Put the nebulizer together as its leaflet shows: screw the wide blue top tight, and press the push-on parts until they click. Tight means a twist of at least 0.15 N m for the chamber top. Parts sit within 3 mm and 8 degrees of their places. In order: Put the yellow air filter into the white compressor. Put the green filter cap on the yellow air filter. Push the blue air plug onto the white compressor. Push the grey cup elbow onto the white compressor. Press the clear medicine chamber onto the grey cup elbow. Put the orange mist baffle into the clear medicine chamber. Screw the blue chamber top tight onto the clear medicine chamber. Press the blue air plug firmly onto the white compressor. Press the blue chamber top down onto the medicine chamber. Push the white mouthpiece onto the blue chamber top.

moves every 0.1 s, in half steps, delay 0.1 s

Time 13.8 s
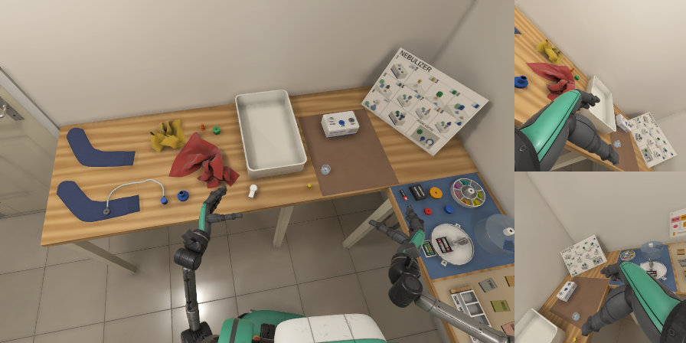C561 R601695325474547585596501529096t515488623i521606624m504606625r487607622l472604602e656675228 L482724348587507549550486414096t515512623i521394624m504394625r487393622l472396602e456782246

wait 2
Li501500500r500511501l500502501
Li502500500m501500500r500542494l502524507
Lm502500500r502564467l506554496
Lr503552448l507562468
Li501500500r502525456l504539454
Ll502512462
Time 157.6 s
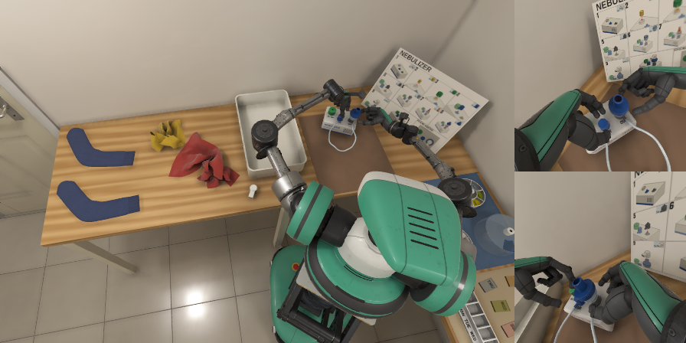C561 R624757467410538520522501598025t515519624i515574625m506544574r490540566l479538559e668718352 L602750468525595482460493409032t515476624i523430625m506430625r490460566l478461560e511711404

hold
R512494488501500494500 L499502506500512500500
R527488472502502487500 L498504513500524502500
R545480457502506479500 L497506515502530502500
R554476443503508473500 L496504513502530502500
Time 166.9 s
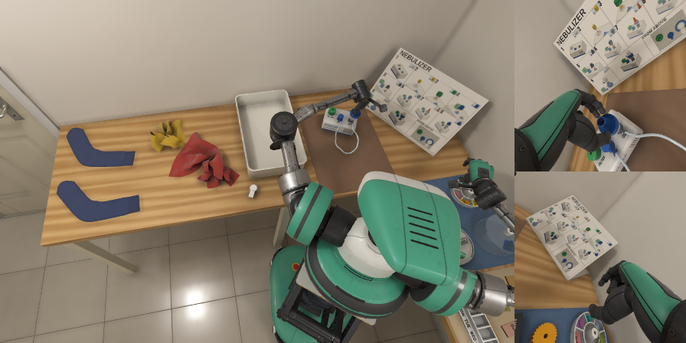C561 R703742388523590537529458586025t515519624i515574625m506544574r490540566l479539559e709703266 L616747468492600506434499425034t515478624i524429625m506428625r490460566l479461560e527705409

hold
L500500502t500497500i500503500m500504500
L500500502500498498500t500496500i500504500m500505500
Lm500505500
Lt500496500i500504500m500505500
Li500504500m500505500
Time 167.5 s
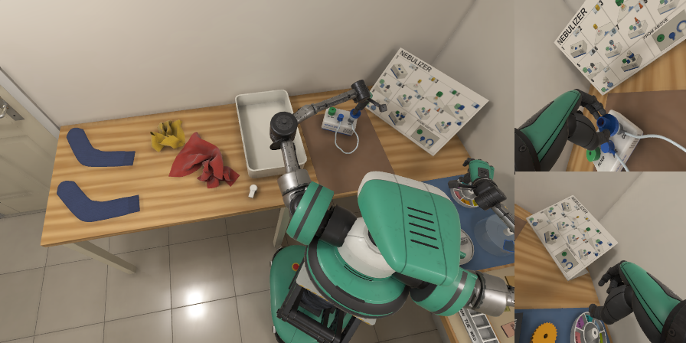C561 R703742388523590537529458586025t515519624i515574625m506544574r490540566l479539559e709703266 L616747468493600506435500424025t515474624i524433625m506434625r490460566l479461560e527705409

L500500500498502500500t500497500i500504500m500505499
L498500500498506498500t500497500i500504500m500505499
L496502501497510496500t500496500i500504500m500505500
L493502503495518493500i500504500
L493504503493524493500t500501500i500504500m500499500
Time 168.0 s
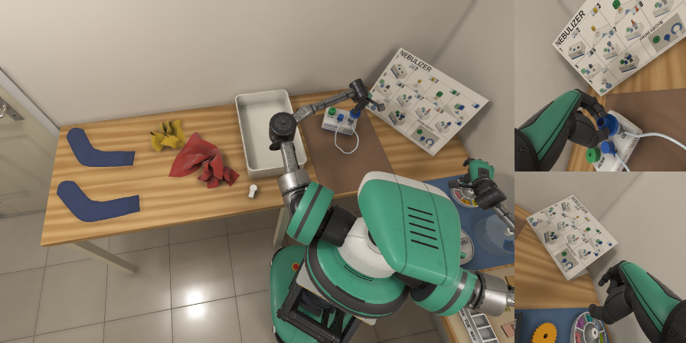C561 R703742388523590537529458586025t515519624i515574625m506544574r490540566l479539559e709703266 L616747468496600504429500430016t515471625i524438625m506440626r490460566l479461560e526707409

L493506505493528493500t500491498i499503499m500503498r500500499l500500499
L495506505495530495500t501481494i499507497m500507496r500500497l500500498
L497504505495532495500t502473490i498511496m500511495l501500497
L498504502495534497500t502476491i498512496r500500497
L498504500498532500500i498513495m499511495r500500497l501500497
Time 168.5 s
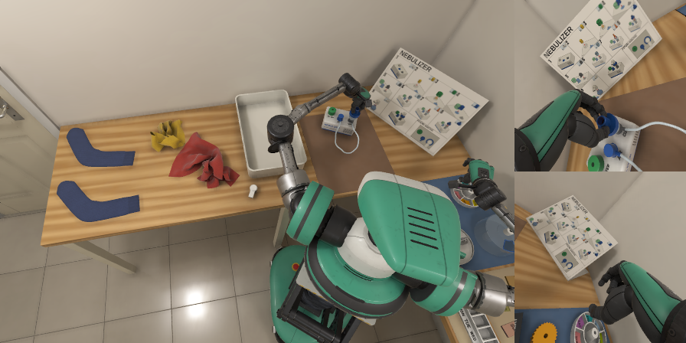C561 R703742388523590537529458586025t515519624i515574625m506544574r490540566l479539559e709703266 L615747469501600499413500451013t517468624i524438625m506441624r490460563l479461557e526710409

L500504500500526500500t499477492r500500497
L500504498500516500500i497514495r500500497l500500498
Lm500509496r500500497l500500498
L500502500
Lt497477491r500499497l500499498
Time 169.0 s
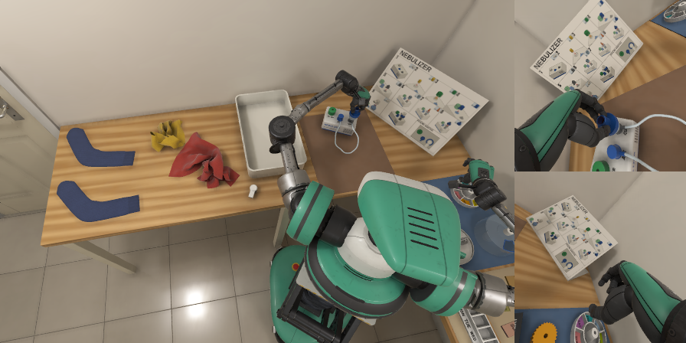C561 R703742388523590537529458586025t515519624i515574625m506544574r490540566l479539559e709703266 L615747469501600499407501463012t518468624i523438625m505443624r490460559l479461554e527711410

hold
L500504500t496476491i498515495
L498508500t496475490r499499499l500499499
L496514501498502502500
L496520503498510502500i498516494r499499499l500499499
L498522502498518502500t496475490r500498499l500499499
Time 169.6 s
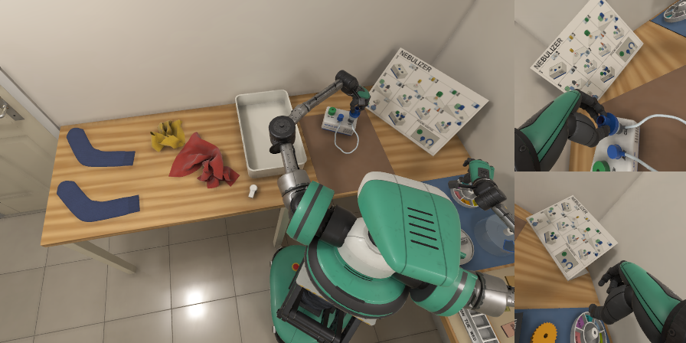C561 R703741387523590537529457586025t515519624i515574625m506544574r490540566l479539559e709703266 L614748469501600499407501464012t517467624i524438625m505443624r490459557l478459552e528712410

L498522502498526502500
L500522500498532502500e521506504
L500520500498536502500e527504505
L500520500498536502500
L500520500498532502500
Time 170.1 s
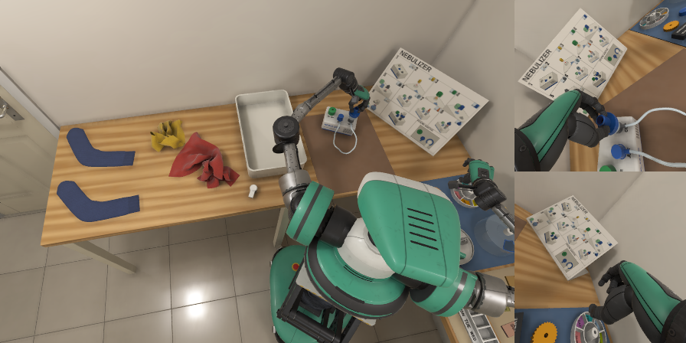C561 R703742387523590537528457586025t515519624i515574625m506544574r490540566l479539559e709703266 L614748470501600500401501488011t517468624i525439625m505444623r490457556l478458551e533713411

L500520500498526502500
L500520500499516504500t494475489m501507497
hold
hold
hold
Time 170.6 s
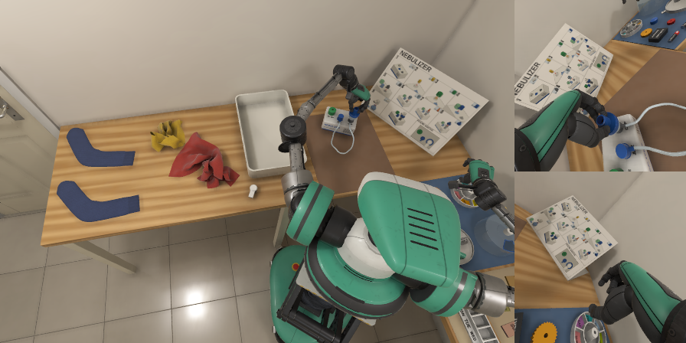C561 R703742387523590537528457586025t515519624i515574625m506544574r490540566l479539559e709703266 L615748470501600500400501503011t518468624i525439625m506444623r490457556l478458551e537713411

L498508498498496502500t493477491i497513496m500505499
L498498498498492502500t494483494i498509497m500504499
L500496500498492502500t498494498i499503499m500502499
Lt501501500i500500499m500500499
Lt501502500i500499500m500499499
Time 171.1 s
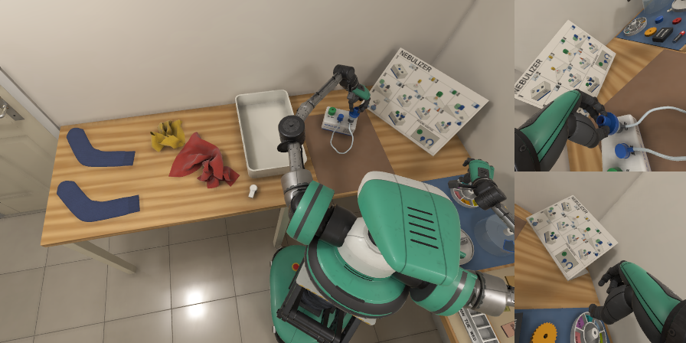C561 R703742388523590537529458586025t515519624i515574625m506544574r490540566l479539559e709703266 L615748470500600499400500498014t517469624i525438625m506442624r490457556l478458551e536713411

Lt501502500i500499500
L500496498t500502500i500498500m500498500
L498492498t499505500i500495500m500492500r500501501l500501501
L498476500t498506500i499493500m501488501r500501502
L496460503500498500500t498502500i499498500m501492501r500502506l501502505
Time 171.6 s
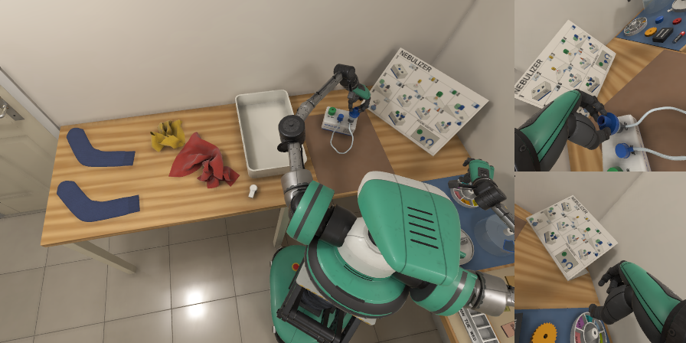C561 R703742388523590537529458586025t515519624i515574625m506544574r490540566l479539559e709703266 L614746470500600499400500498026t517474624i525432625m506435624r490458557l478459552e536712411

L481450518497490496500t498505500i499495500m501492501r500500505l501501504
L456454537496478491500t499505501i500495500m500495501r500501503
L429476563497468486500i500495500r500500502l500500502e469492498
L411506578497462484500m500498500r500500502e462506495
L409542579497462482500m500499500r500500502l500500502e460524495
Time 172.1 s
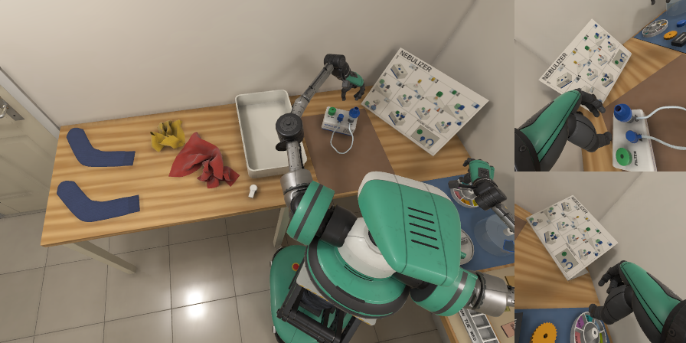C561 R703742388523590537528458586025t515519624i515574625m506544574r490540566l479539559e709703266 L602738482509600497403508477039t515480625i524426625m506426625r490459563l478460556e532709410

L420572569499462482500r500500502
L442592550501464484500r500500502l500500502
L463598532501466485500
L482594514502476489500r500501501
L493580503501488496500r500501501l501500501
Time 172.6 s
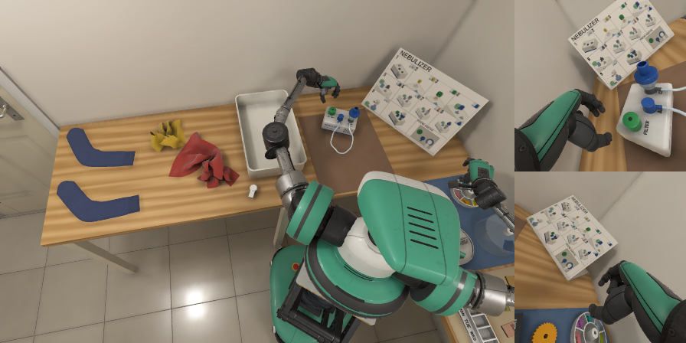C561 R703742388523590537528458586025t515519624i515574625m506544574r490540566l479539559e709703266 L589760494523597501416521450039t515481625i524426625m506426625r490459565l478461559e520721408

L500562498502496498500
L502546498
L498526490
L494508481e474494491
L489500474500494500500
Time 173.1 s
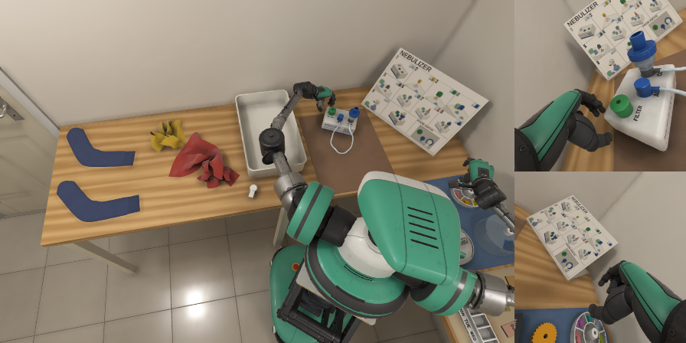C561 R703742388523590537529458586025t515519624i515574625m506544574r490540566l479539559e709703266 L588771492524597502417522448039t515481625i524426625m506426625r490460566l479461559e517725406

L484498472500486500500
L484500470500482500500
L483500467498480500500
L484500460498480500500
L486500458500480502500i500510499
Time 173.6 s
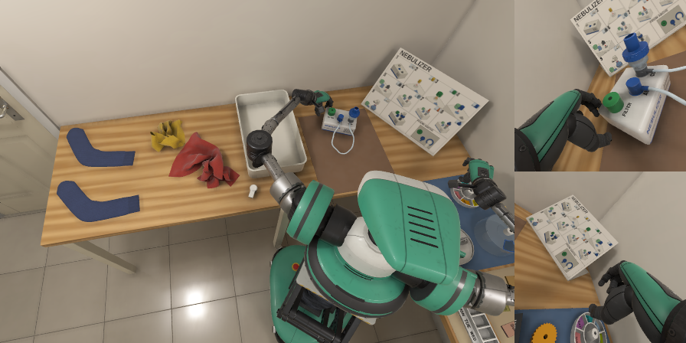C561 R703742388523590537529458586025t515519624i515574625m506544574r490540566l479539559e709703266 L584771486523597506427522435044t515481625i523417626m506426625r490460566l479461559e504722400

L489498455500482502500i501513499
L491498455498482500500i501515499
L496500456498484500500i501516498
L499500462500486500500i502513498
L503500473i502513498
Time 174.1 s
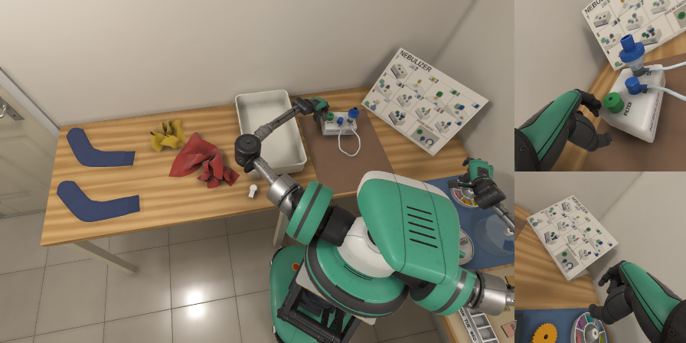C561 R703742388523590537528458586025t515519624i515574625m506544574r490540566l479539559e709703266 L580771477522597511440522423041t515481625i522423625m506426625r490460566l479461559e495720394

L507500484498500500500i502513498
L508500490498502500500
hold
Li501506499
Li501504500
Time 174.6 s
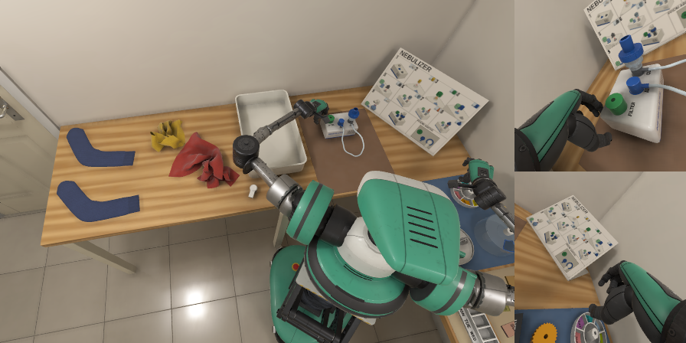C561 R703742388523590537529458586025t515519624i515574625m506544574r490540566l479539559e709703266 L581771476522597511441522422037t515481625i524431624m506426625r490460566l479461559e494719394

Li501503500
Li501501500
Li501499500
Li501498500
Li501497501
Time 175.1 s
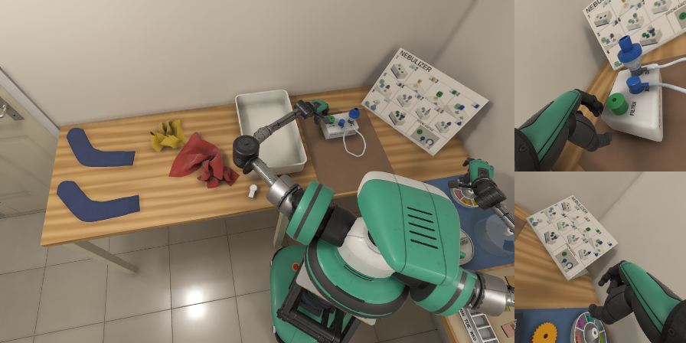C561 R703742388523590537529458586025t515519624i515574625m506544574r490540566l479539559e709703266 L581771475522597510440522423037t515480625i524431625m506426625r490460566l479461559e494719394

Li501496501
Li500496501
L499498504i500496500
L496496513i499497500
L495490517i499499500
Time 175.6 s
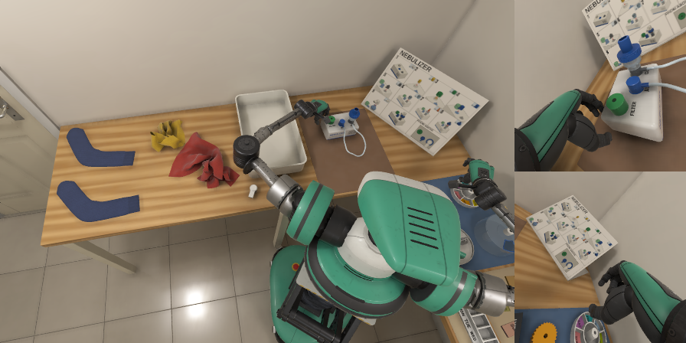C561 R703742388523590537529458586025t515519624i515574625m506544574r490540566l479539559e709703266 L581771476522597510440521423039t515480625i525426625m506426625r490460566l479461559e495720394

L496472513
L498452502500506502500t500503500i500498500m500497500
L498430490499520504500i500497500
L499420474497536507500
L498424449497550507500
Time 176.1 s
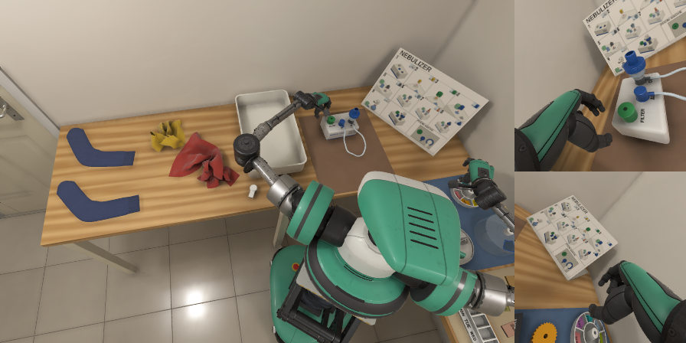C561 R703742388523590537529458586025t515519624i515574625m506544574r490540566l479539559e709703266 L580757475520598507430519432045t515483625i524423626m506423625r490460566l479461559e495717395

L496438425498558509500
L493452410498562509500
L493466400498562511500
L494478395500562510500e483486485
L494484395500562510500e485490485
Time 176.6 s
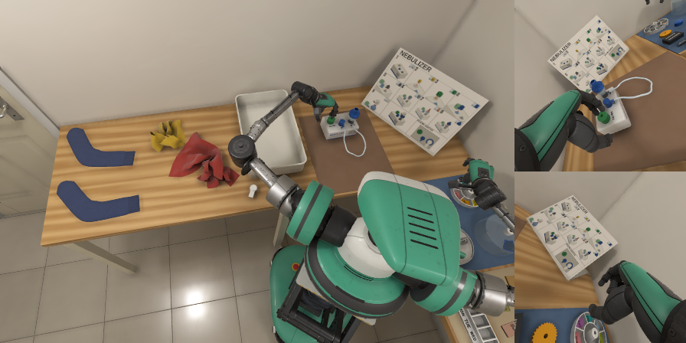C561 R703742388523590537529458586025t515519624i515574625m506544574r490540566l479539559e709703266 L579746452513599498403512477045t515483625i524423626m506423625r490460566l479461559e491715391

L494490393502562510500
L494500393502562510500
L494504393502562510500
L494510397502560510500
L494514407503554507500
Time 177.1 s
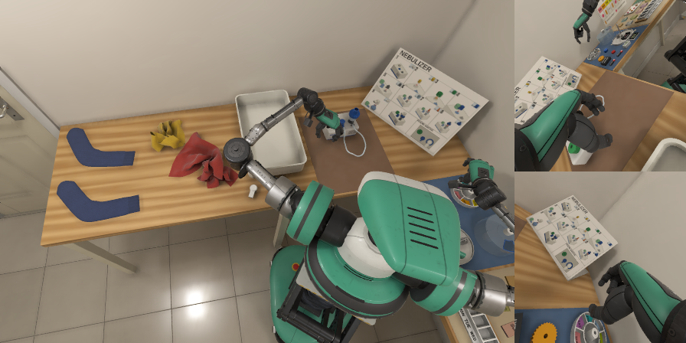C561 R703742388523590537529458586025t515519624i515574625m506544574r490540566l479539559e709703266 L576745425503600498405504532045t515483625i524423626m506423625r490460566l479461559e488714388

L495518422503546506500
L495520442503536504500
L498518460501524504500
L500510480500512502500
hold
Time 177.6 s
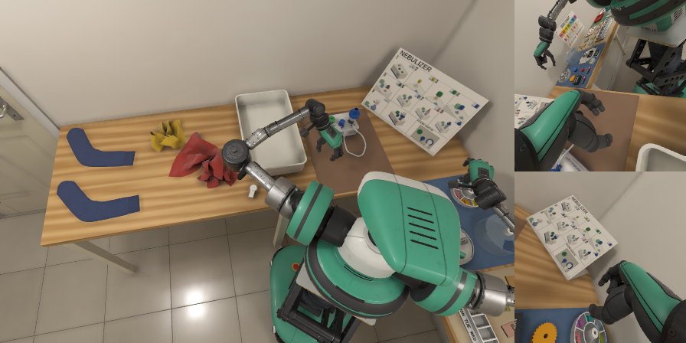C561 R703742388523590537529458586025t515519624i515574625m506544574r490540566l479539559e709703266 L576749412499600500418499557045t515483625i524423626m506423625r490460566l479461559e487715387

L500500498
hold
B499501502
B495504511
L498500500 B489509527
B482515543
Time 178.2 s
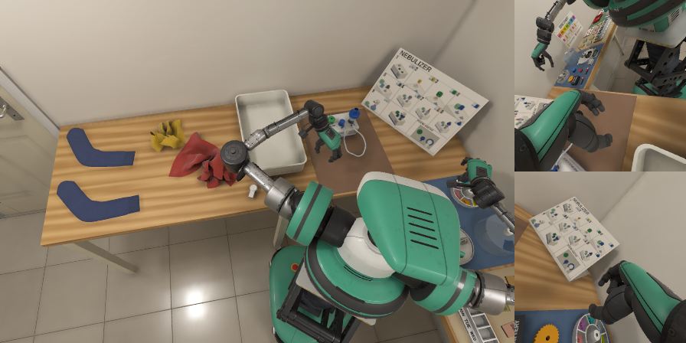C561 R699742391521590538526458587025t515519624i515574625m506544574r490540566l479539559e708703270 L570749410499600500416499554045t515483625i524423626m506423625r490460566l479461559e482715382

B476519557
B471522566
B469524571
B469524571
B472522566
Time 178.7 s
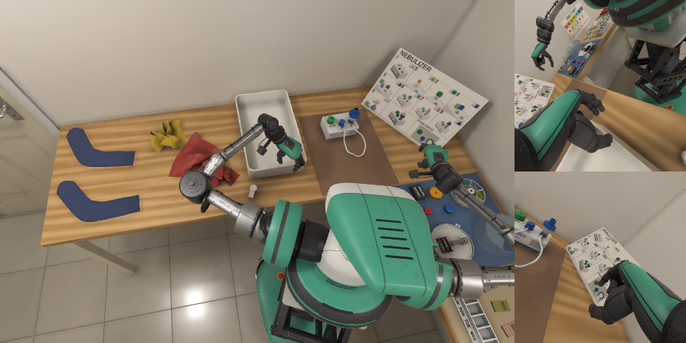C561 R657741407512590542505458590025t515519624i515574625m506544574r490540566l479539559e695703291 L527749395500600500406500533045t515483625i524423626m506423625r490460566l479461559e449715348

B476518557
B481514544
B488509529
hold
hold
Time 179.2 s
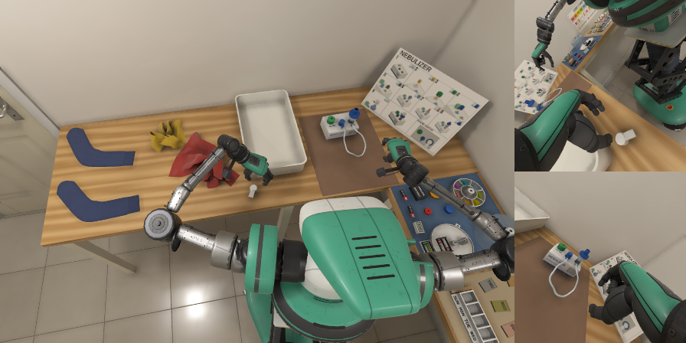C561 R631741410507590543492457590025t515519624i515574625m506544574r490540566l479539559e685703302 L504749381500600500402500520045t515483625i524423626m506423625r490460566l479461559e434715324

hold
hold
hold
L496500499
L491506508
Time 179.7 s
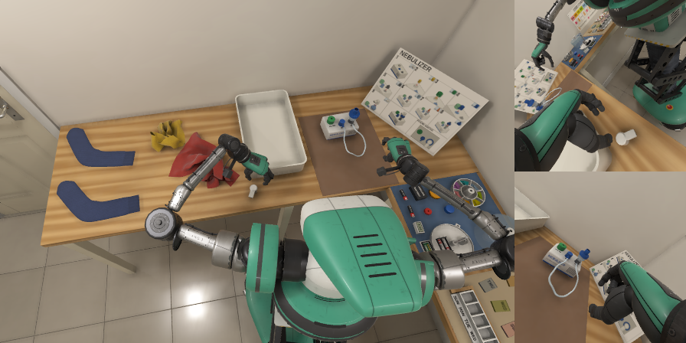C561 R632741411506590543492457590025t515519624i515574625m506544574r490540566l479539559e685703302 L505749382500600500402499520045t515483625i524423626m506423625r490460566l479461559e434715325

L487512517
L483514520
L483514518500498498500
L488522511
L495530505
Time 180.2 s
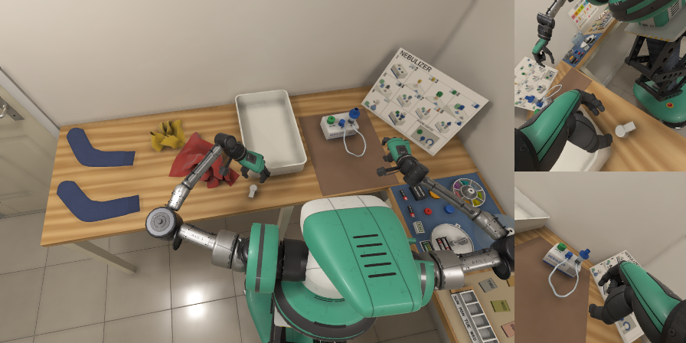C561 R632742411506590543492458590025t515519624i515574625m506544574r490540566l479539559e685703302 L502753387500600500402500519045t515483625i524423626m506423625r490460566l479461559e434715325

L500538500
L500542500
L500542500
L500542498
L502542498
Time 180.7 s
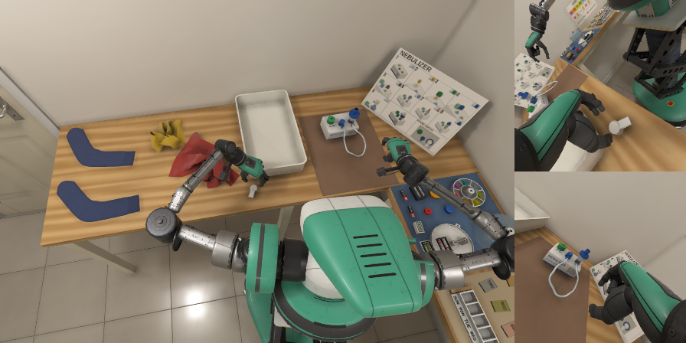C561 R632742411506590543492458590025t515519624i515574625m506544574r490540566l479539559e685703302 L501764387500600500402500519045t515483625i524423626m506423625r490460566l479461559e434717325

L500544500
L500544500
L500542500t500498500i500501500
L500534500t500499500i500502500m500502500
L500524500
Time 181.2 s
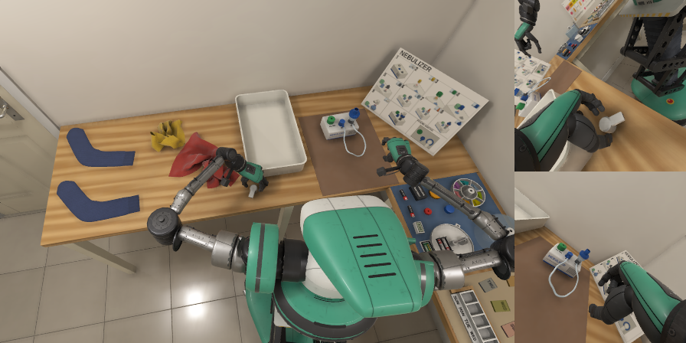C561 R632742411506590543492458590025t515519624i515574625m506544574r490540566l479539559e685703302 L501775387500600500402500519044t515482625i524423626m506423625r490460566l479461559e434719325

L500512498
L500504498
L500500500
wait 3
L500500500t500494500i500506500m500505500
L500502502
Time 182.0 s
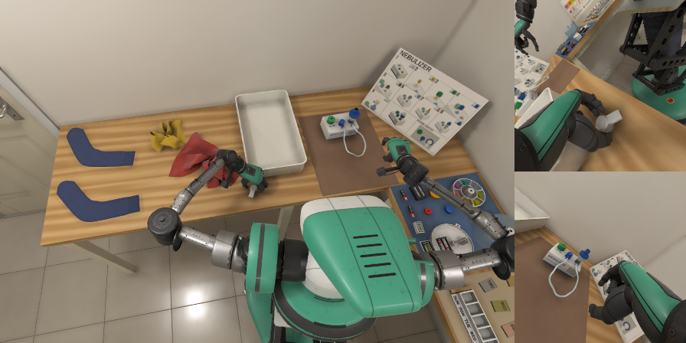C561 R632742411506590543492458590025t515519624i515574625m506544574r490540566l479539559e685703302 L501777387500600500402500519042t515482625i524425626m506425625r490460566l479461559e434719325

Lt500494500i500506500m500505500
R500500500 Lt500494500i500506500m500505500
L500500500t500494500i500506500m500505500
Lt499494500i500506500m500505500
Lt500495498i499503499m500501499
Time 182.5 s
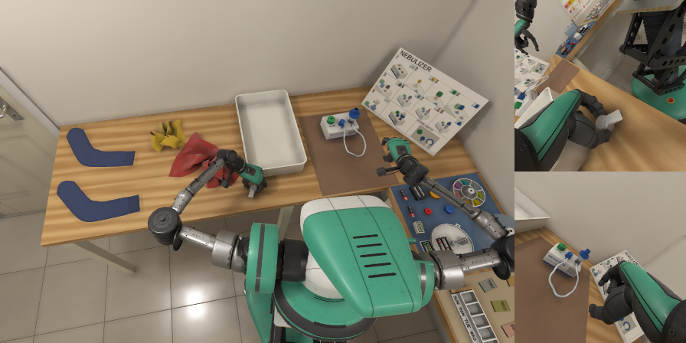C561 R632742411506590543492458590025t515519624i515574625m506544574r490540566l479539559e685703302 L502777387500600500402500519027t515475625i524433626m506433625r490460566l479461559e434719325

L500496500t501488496i499505498m500503498r500500498l500500499
L500482500t502482494i499507497m500506497r500500497l500500497
L500460500t502481495i499509498m500508498
L502438502500496500500t502483495i498510497m499508497r500500497
L505420505500490500500r500500497l501499498
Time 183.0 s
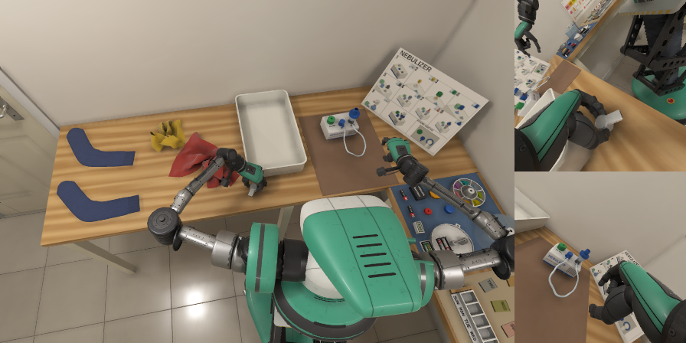C561 R632742411506590543492458590025t515519624i515574625m506544574r490540566l479539559e685703302 L502772387500600500402500519024t515472624i524433626m507432625r490460563l479460557e434718325

L511402516500482500500l501499498
L521392526500478500500r500500497l501499498
L535392544500478500500m500507498l500500498e515482544
L544400559500478500500r500499497l500500498
L555412573500476502500
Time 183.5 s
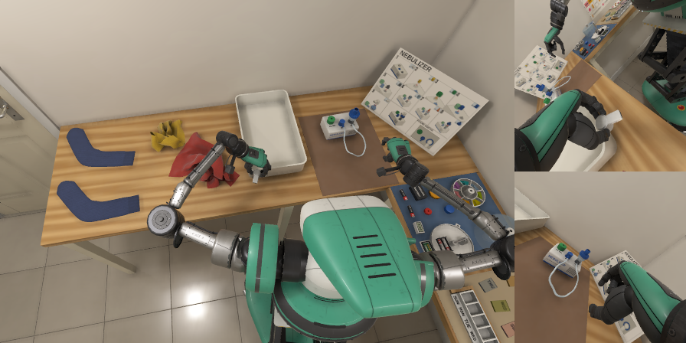C561 R632742411506590543492458590025t515519624i515574625m506544574r490540566l479539559e685703302 L507746394501600500400501502024t515473624i523434625m506433625r490460559l479460554e437714333

L562428580500476502500l500499498
L568442587502476500500r499499498
L571452592502476500500
L574464598502476500500e574472577
L577474601502476500500r500498499
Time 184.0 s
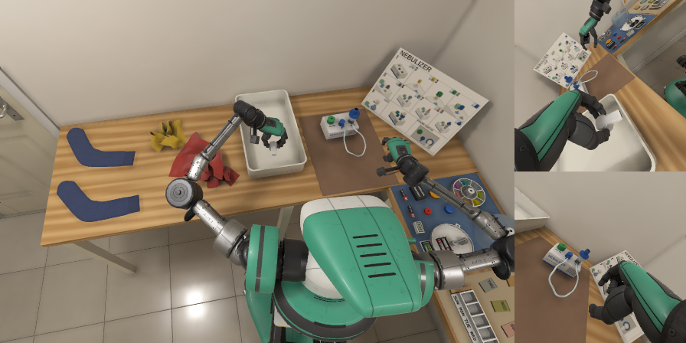C561 R632742411506590543492458590025t515519624i515574625m506544574r490540566l479539559e685703302 L524729416500600500402500481024t515473624i523434625m506433625r490458556l478459551e454708355

L577486601502476500500
L576496599502476502500
L571504594502478502500
L565510585504480499500
L554516571504482499500e577492528
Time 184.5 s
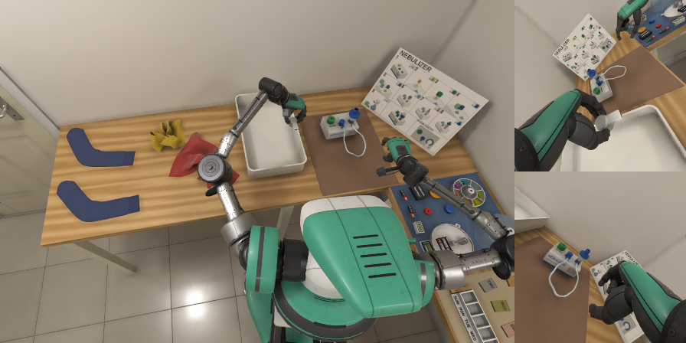C561 R632742411506590543492458590025t515519624i515574625m506544574r490540566l479539559e685703302 L544726441500600499408499461024t515473624i523434625m506433625r490457556l478459551e478704370

L544518559504486501500e572492523
L531520545502490502500e555496512
L523520532502492500500
L510514518
hold
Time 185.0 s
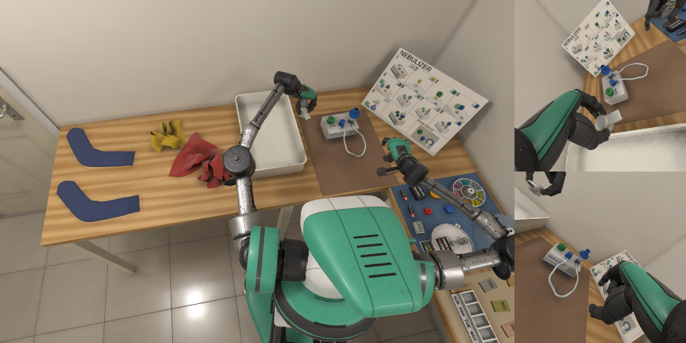C561 R632742411506590543492458590025t515519624i515574625m506544574r490540566l479539559e685703302 L554730453500600500412500452024t515473624i523434625m506433625r490457556l478459551e492703373

hold
hold
L500500500 B501499499
B505495494
B512487484
